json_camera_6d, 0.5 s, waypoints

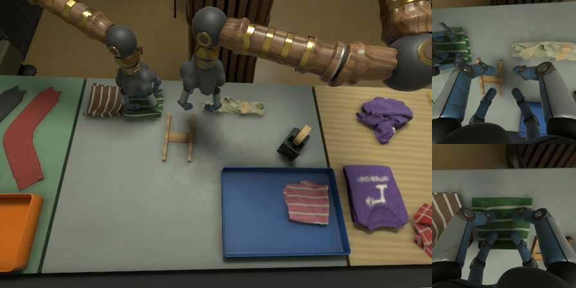R -273 -170 885, -6 38 92, 70 67 -23, 52, tips 0 -36 179, 36 0 179, 0 36 179, -36 0 179. L -57 -152 767, -16 37 92, 70 -61 37, 61, tips 0 41 179, 41 0 179, 0 -40 179, -40 0 179. Base. Camera 800, 7 -37 -93
{"right": {"position": [-0.273, -0.170, 0.885], "rotation": [0.707, -0.636, 0.310, 0.705, 0.670, -0.233], "gripper": 0.052, "thumb": [0.000, -0.036, 0.179], "index": [0.036, 0.000, 0.179], "middle": [0.000, 0.036, 0.179], "ring": [-0.036, 0.000, 0.179]}, "left": {"position": [-0.057, -0.152, 0.767], "rotation": [-0.697, -0.699, 0.161, 0.700, -0.613, 0.366], "gripper": 0.061, "thumb": [0.000, 0.041, 0.179], "index": [0.041, 0.000, 0.179], "middle": [0.000, -0.040, 0.179], "ring": [-0.040, 0.000, 0.179]}, "base": [0.000, 0.000, 0.000]}

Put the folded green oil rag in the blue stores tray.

{"right": {"position": [-0.274, -0.169, 0.891], "rotation": [0.706, -0.636, 0.310, 0.705, 0.669, -0.233], "gripper": 0.052, "thumb": [0.000, -0.035, 0.179], "index": [0.036, 0.000, 0.179], "middle": [0.000, 0.036, 0.179], "ring": [-0.036, 0.000, 0.179]}, "left": {"position": [-0.057, -0.152, 0.767], "rotation": [-0.697, -0.699, 0.161, 0.700, -0.613, 0.366], "gripper": 0.061, "thumb": [0.000, 0.040, 0.179], "index": [0.041, 0.000, 0.179], "middle": [0.000, -0.040, 0.179], "ring": [-0.040, 0.000, 0.178]}, "base": [0.000, 0.000, 0.000]}
